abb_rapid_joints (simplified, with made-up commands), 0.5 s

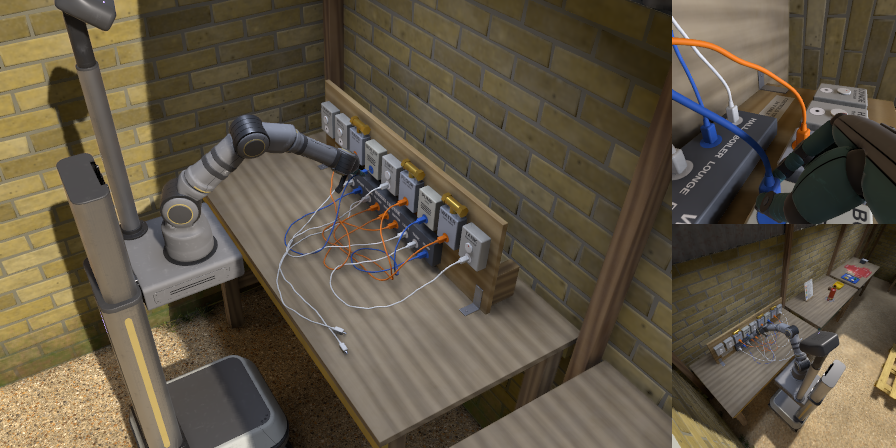R joints 22 41 18 89 -114 -37 12, 638 41 178, 72 0 -70, 0 100 0, 4, tips 13 26 105, 14 47 106, 6 38 53. Torso joints 584. Base. Camera -239 -1375 1318, 38 68 -63, 87 -49 -1
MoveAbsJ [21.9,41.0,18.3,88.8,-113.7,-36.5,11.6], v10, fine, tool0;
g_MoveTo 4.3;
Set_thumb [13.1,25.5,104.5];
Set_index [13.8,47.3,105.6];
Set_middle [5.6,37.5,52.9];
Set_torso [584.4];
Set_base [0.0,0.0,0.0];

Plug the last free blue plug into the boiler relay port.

MoveAbsJ [20.4,41.5,17.0,86.8,-115.4,-36.9,15.3], v20, fine, tool0;
g_MoveTo 0.0;
Set_thumb [13.8,36.9,101.4];
Set_index [15.4,36.8,101.6];
Set_base [0.1,-0.1,0.0];
